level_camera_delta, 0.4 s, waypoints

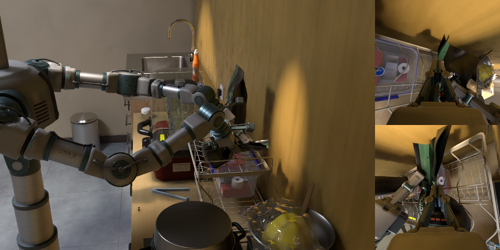R 169 627 1228, 45 75 49, -5 56 -82, 0. L 207 628 1291, 68 66 -32, 15 -55 -82, 0. Base. Camera 1770, 0 40 92, 100 0 0

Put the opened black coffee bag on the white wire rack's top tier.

R497490491494499497531 L494489507506501500531 B500499500
